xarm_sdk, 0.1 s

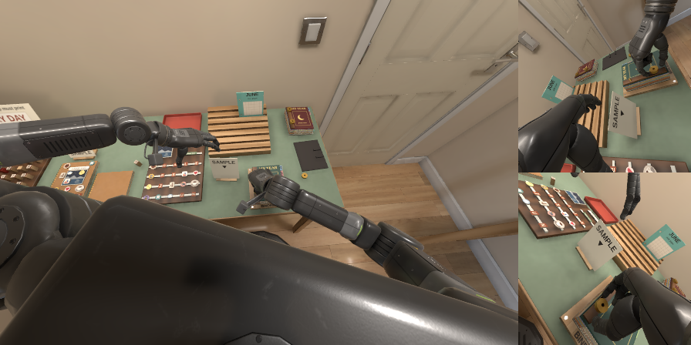R 280 97 78, -1 0 -100, 71 70 0, 21, tips 15 22 124, 15 73 125, 6 43 74, -10 41 63, -22 40 57. L 307 315 163, 0 0 -100, -73 68 0, 96, tips 15 23 117, 21 -117 118, 4 -118 119, -13 -118 115, -28 -115 94. Base. Head 17 62. Camera 51 21 669, 45 14 -88, 29 -96 0
right.set_servo_cartesian([279.5, 97.1, 78.1, -179.8, -0.5, 134.7])
right.set_gripper_position(187)
right.move_thumb(14.9, 21.7, 124.2)
right.move_index(15.0, 72.5, 125.4)
right.move_middle(6.4, 43.2, 74.1)
right.move_ring(-9.6, 40.9, 63.3)
right.move_little(-21.8, 39.6, 57.3)
left.set_servo_cartesian([306.9, 314.6, 162.8, 180.0, 0.0, -133.0])
left.set_gripper_position(850)
left.move_thumb(15.0, 23.3, 117.1)
left.move_index(21.0, -117.0, 117.7)
left.move_middle(3.9, -117.5, 118.9)
left.move_ring(-12.5, -118.0, 114.9)
left.move_little(-28.3, -114.9, 94.4)
base.move(0.0, 0.0, 0.0)
head.move(16.9, 61.9)

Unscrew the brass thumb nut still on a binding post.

right.set_servo_cartesian([279.5, 97.4, 77.5, -180.1, 0.2, 116.7])
right.set_gripper_position(137)
right.move_thumb(14.9, 26.7, 124.2)
right.move_index(15.0, 67.5, 125.4)
right.move_middle(6.4, 43.3, 74.4)
right.move_ring(-9.6, 40.0, 65.7)
right.move_little(-20.8, 38.6, 59.8)
left.set_servo_cartesian([306.4, 315.2, 162.6, 180.0, 0.0, -133.0])
left.move_thumb(15.1, 23.0, 117.2)
left.move_index(21.1, -116.9, 117.1)
left.move_middle(3.9, -118.3, 118.5)
left.move_ring(-12.6, -117.9, 114.6)
left.move_little(-28.1, -115.2, 94.1)
base.move(-0.1, -0.1, 0.0)
